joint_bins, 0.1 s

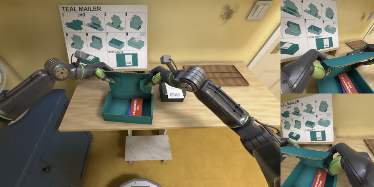R joints 44 33 -44 115 39 -66 80, 517 -28 1014, 8 70 -71, 99 -12 0, 13, tips 14 33 123, 23 60 124, 6 61 124, -10 41 61, -21 40 55. L joints 52 50 -49 103 77 -49 48, 534 122 1014, -7 -69 -72, -99 11 -2, 2, tips 14 -39 123, 24 -56 124, 6 -56 124, -10 -43 56, -22 -42 51. Torso joints 444. Base. Head 0 49. Camera 102 1 1411, 66 0 -75, 0 -100 0

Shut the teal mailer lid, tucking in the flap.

128 128 128 128 128 128 128 0 128 130 128 128 128 128 128 128 128 128 128 128 128 128 128 128 128 128 128 128 128 128 0 127 131 130 128 127 129 128 127 129 128 128 128 128 128 128 128 128 128 128 128 128
